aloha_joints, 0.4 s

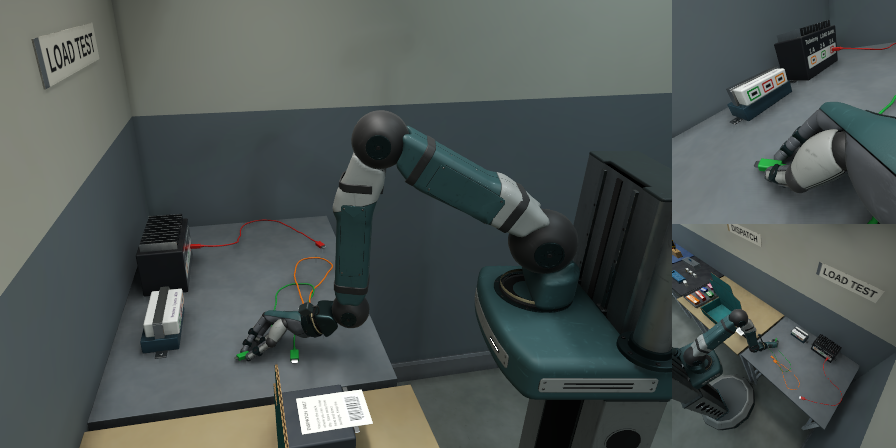R joints 8 53 125 -62 68, 611 -42 12, 69 46 -56, 56 -83 0, 1, tips 16 35 125, 16 59 126, 6 44 65. Torso joints 663. Base. Camera 425 793 705, 0 -90 -43, -100 0 0
[0.144, 0.931, 2.184, -1.083, 1.187, 0.01, 0.016, 0.035, 0.125, 0.016, 0.059, 0.126, 0.006, 0.044, 0.065, 0.663, 0.000, 0.000, 0.000]

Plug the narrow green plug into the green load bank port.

[0.173, 0.907, 2.167, -1.052, 1.185, 0.00, 0.015, 0.044, 0.122, 0.017, 0.050, 0.123, 0.006, 0.044, 0.065, 0.663, 0.000, 0.000, 0.000]
